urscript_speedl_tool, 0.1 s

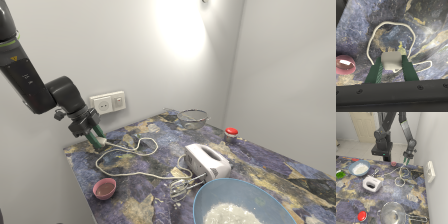R -261 347 500, 33 94 11, 5 -14 99, 35. Camera 457, 0 40 91, 100 -1 0

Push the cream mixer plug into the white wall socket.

speedl(in_tool([-0.001, 0.124, -0.047, -0.08, 0.99, 0.71]), a=5)
rq_move(255)
